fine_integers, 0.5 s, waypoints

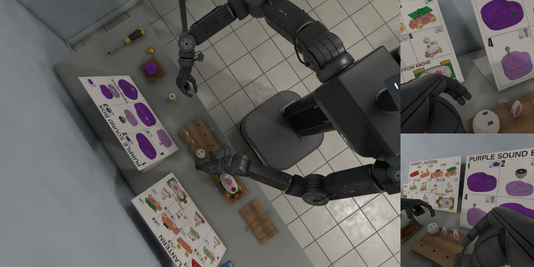R 428 -398 926, -9 74 -66, 99 12 0, 5, tips 13 27 104, 13 52 105, 6 36 62, -8 33 55, -18 33 50. L 541 -154 836, 0 -50 -87, -100 0 0, 54, tips 13 -6 104, 20 -73 105, 5 -73 105, -9 -34 55, -18 -33 50. Base. Camera 559 -168 2058, -5 -7 -100, -82 57 1
42778,-39834,92554,-15961,-18118,-7188,490,1291,2673,10431,1282,5226,10536,568,3622,6207,-793,3341,5509,-1781,3252,4964,54093,-15432,83609,19231,-19295,5167,5424,1286,-588,10420,1993,-7260,10510,530,-7283,10498,-877,-3417,5528,-1776,-3294,4968,0,0,0

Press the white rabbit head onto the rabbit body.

42796,-39688,92553,-15959,-18117,-7190,529,1330,2644,10429,1256,5219,10530,565,3624,6219,-795,3341,5512,-1743,3246,4917,54112,-15950,82216,19234,-19296,5160,5385,1283,-572,10420,2011,-7280,10493,531,-7227,10497,-880,-3415,5522,-1739,-3298,4964,-3,23,2
